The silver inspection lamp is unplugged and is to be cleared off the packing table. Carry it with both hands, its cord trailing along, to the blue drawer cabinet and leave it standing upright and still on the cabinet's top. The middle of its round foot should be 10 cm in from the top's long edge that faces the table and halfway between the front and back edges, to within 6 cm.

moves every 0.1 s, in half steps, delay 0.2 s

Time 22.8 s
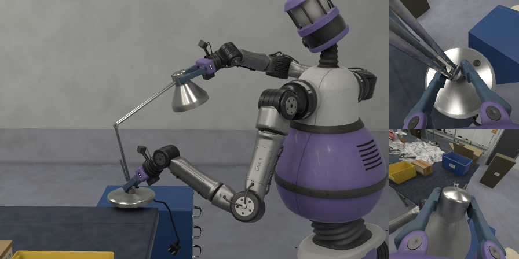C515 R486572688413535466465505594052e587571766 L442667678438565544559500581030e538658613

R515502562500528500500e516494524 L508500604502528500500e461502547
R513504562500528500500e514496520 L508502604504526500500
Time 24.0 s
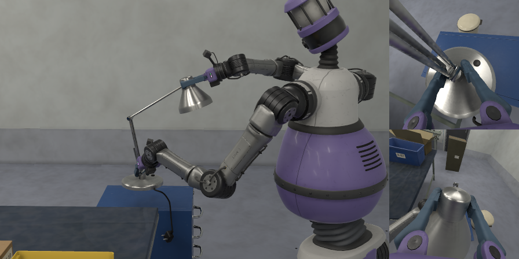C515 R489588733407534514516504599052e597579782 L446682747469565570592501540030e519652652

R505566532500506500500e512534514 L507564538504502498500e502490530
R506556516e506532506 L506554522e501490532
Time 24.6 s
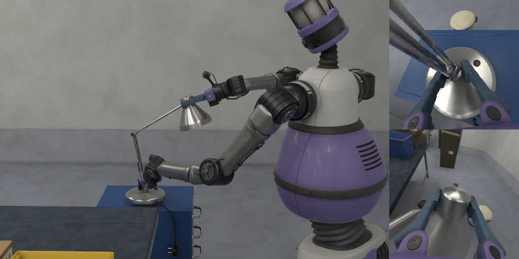C515 R489607742408534517520504598052e600590786 L446701757471564571593501537030e519648664

R506504498
L500496500
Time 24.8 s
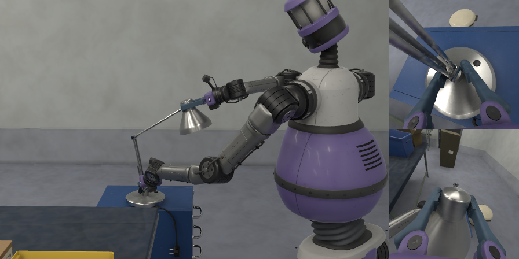C515 R489609742408534517520504598052e600591786 L447704757471564571593501537030e519647665

hold
R502498500
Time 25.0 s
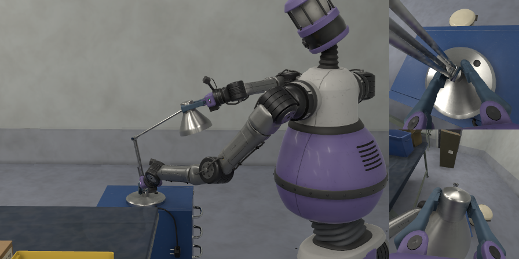C515 R489610742408534517520504598052e600591786 L447704757471564571593501537030e519648665

R502502500500500500538 L500500500500498498530
hold
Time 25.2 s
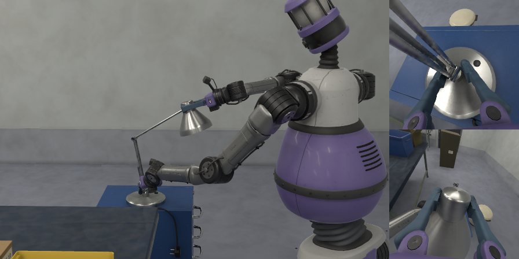C515 R489610742408534517520504598052e600591786 L447704757471564571593501537030e519648665

hold
hold
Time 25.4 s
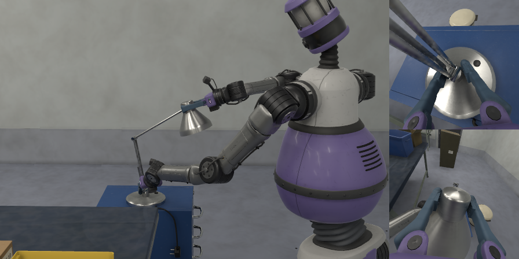C515 R490610742407534517520504598052e600592786 L447704757471564571593501537030e519648665

R500500500
hold
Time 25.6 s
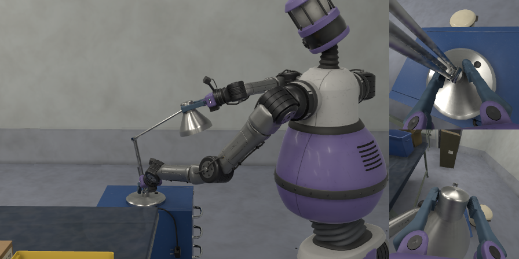C515 R490610742407534517520504598087e600592786 L446703757471564571593500537058e519647665

L502502498
R510496496 L504494492
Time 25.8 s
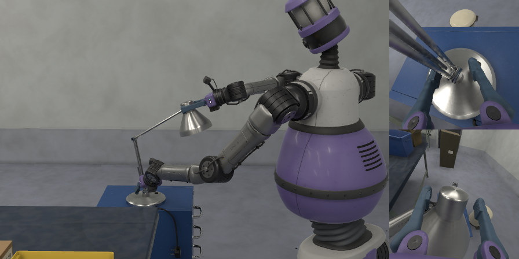C515 R490610742408534517520504598090e600592786 L446704757471564571593500538060e519648665

R526490494 L508484480
R550480491 L517466462
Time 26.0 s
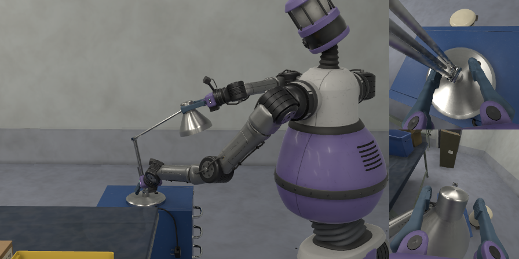C515 R490610741408534517520504598090e601592786 L447703756471564571593500538060e519648664

R568474487 L523452446
R576472485e528484524 L523446440
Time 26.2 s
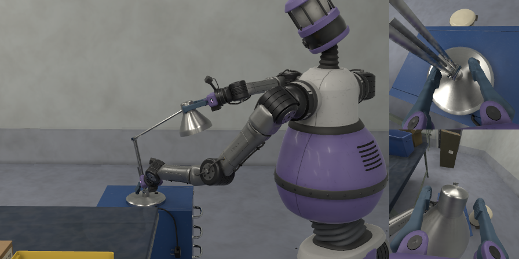C515 R496608741407534517520504598090e603591788 L448700753471564571593500538060e521652658

R574474487e526478522 L523448442e519522434
R556480491 L517462456
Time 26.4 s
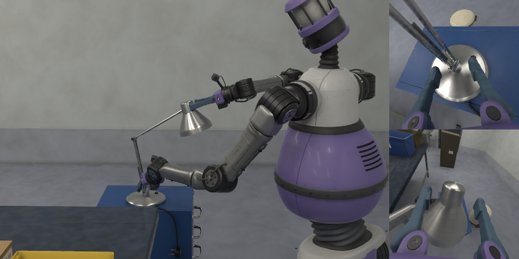C515 R502605739407534517520504598090e606590791 L450695748471564571593500538060e523654650

R534488493 L510480474
R514492496 L502488490
